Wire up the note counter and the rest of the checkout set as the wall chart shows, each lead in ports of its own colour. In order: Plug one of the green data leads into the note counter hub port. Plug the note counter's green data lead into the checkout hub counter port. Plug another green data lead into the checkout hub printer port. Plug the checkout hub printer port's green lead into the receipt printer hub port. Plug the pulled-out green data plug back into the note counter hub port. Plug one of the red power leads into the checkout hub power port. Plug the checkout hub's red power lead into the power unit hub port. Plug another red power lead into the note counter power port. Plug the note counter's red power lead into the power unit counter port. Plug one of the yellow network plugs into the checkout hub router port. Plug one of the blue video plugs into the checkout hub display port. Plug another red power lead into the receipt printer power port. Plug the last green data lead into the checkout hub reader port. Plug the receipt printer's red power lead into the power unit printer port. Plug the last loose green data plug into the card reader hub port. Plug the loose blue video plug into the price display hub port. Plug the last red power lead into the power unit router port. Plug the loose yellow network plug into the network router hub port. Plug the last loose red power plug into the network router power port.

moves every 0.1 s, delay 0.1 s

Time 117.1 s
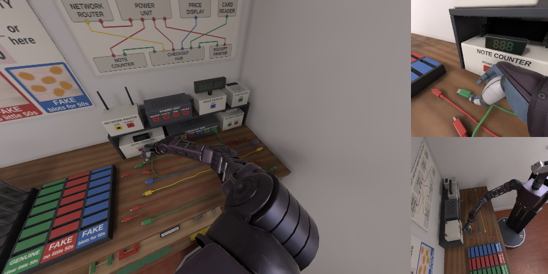C545 R417648354445577466447500585016t513519604i513560606m505537562r492534556l482533550e513606321 E448545

R488515488500504500500
R492516491l501501500
R496515494
R498511495
hold
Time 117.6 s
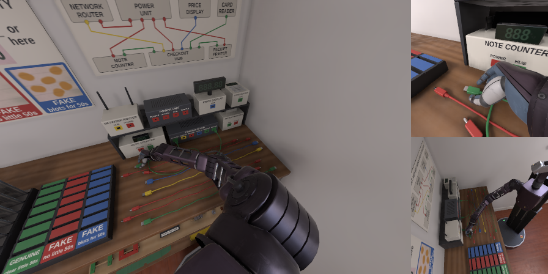C545 R413654352444577469451499587016t513519604i513560606m505537562r492534556l483533550e509610317 E448545

Rt499500500
Rl500499500
hold
Rt498500500i499498500
R499502499500500499500t499504500i500495500
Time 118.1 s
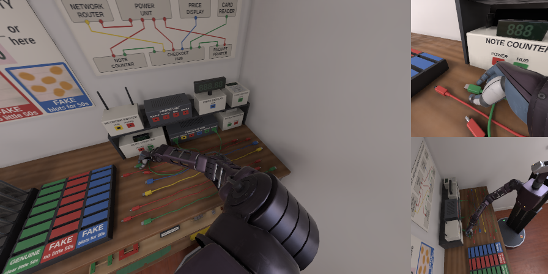C545 R413654351444576469451499587016t514520604i513560605m505537562r492534556l482533550e509610317 E448545

hold
Rt499505500i500494500
R500502498t499505500i500493500
Ri500493500
Rt499504500i500492499
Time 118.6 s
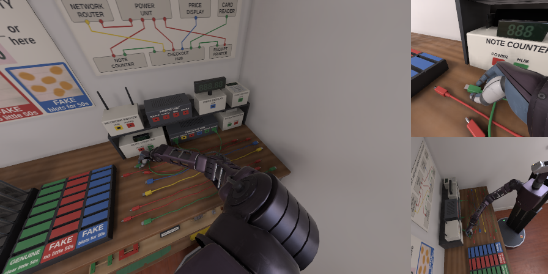C545 R413654351444577469451499587008t513524605i513554606m505537562r492534556l482533550e509610317 E448545

Rt499505500
Rt499501500i500496499
R501495499499501499500t500509497i502488496m500500499r500500499l500500499
R502483500499503499500t501517494i504480493m500500497r500500497l500500498
R511474503499506499500t502520493i504479492
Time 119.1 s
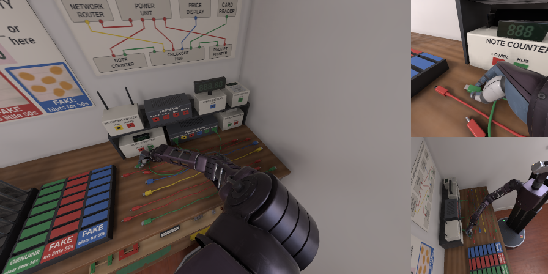C545 R413653351444577469452501588005t513526605i513550606m505537562r492534555l482533550e511609317 E448545

R525472506498511498500t501513496i501486495m500500497l501500498
R539479510497514497500t502515495i498485494m500500497r500500498l501500498
R546487514496516497500t503517494i503482493r500500498
R550494515496516497500t503519493i503480492m500500497r500500498l500500498
R551498515496517497500t503521492i504478490r500500498l500500498e538495500
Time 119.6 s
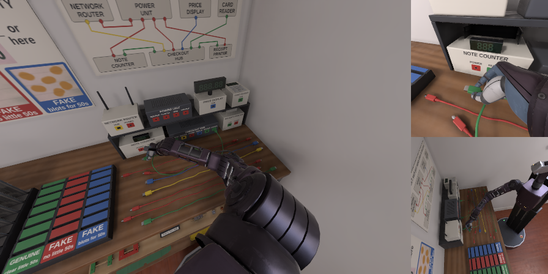C545 R430642357441578478473507596004t511526605i513549606m505537557r492534552l483533547e527609317 E448545

R551500515496517497500t503522492m500500498r500500498e536493499
R551500515496517496500m500500498r500500498l500500498e534491498
R551500515496517496500m500500498r500500498l500501498
R550501515496517496500
R551501516496517497500
